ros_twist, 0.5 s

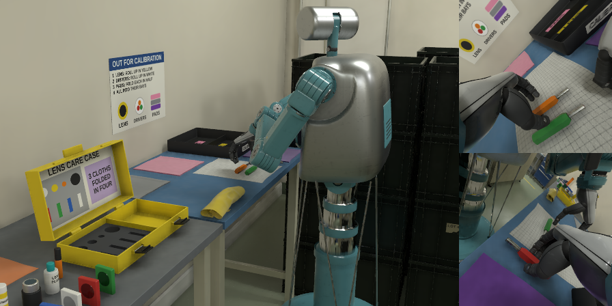R 362 -205 836, 0 0 -100, 4 100 0, 22, tips 15 27 124, 21 64 126, 4 63 126. L 414 -49 865, 0 0 -100, -100 -1 0, 47, tips 15 -16 124, 21 -78 126, 4 -78 125. Base. Camera -371 1905 1462, 38 -89 -26, -92 -40 1

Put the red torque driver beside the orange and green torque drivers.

right_twist: {linear: {x: 0.000, y: 0.000, z: 0.021}, angular: {x: 0.00, y: 0.00, z: 0.00}}
right_gripper: {position: 0.003}
right_thumb: {thumb_x: 0.002, thumb_y: 0.028, thumb_z: -0.007}
right_index: {index_x: 0.000, index_y: -0.021, index_z: -0.006}
right_middle: {middle_x: 0.000, middle_y: -0.011, middle_z: -0.004}
left_twist: {linear: {x: -0.019, y: 0.006, z: 0.002}, angular: {x: 0.00, y: 0.00, z: 0.00}}
left_gripper: {position: 0.065}
left_thumb: {thumb_x: 0.000, thumb_y: 0.012, thumb_z: 0.000}
left_index: {index_x: 0.000, index_y: -0.013, index_z: 0.000}
left_middle: {middle_x: 0.000, middle_y: -0.013, middle_z: 0.000}
cmd_vel: {linear: {x: 0.000, y: 0.000}, angular: {z: 0.000}}
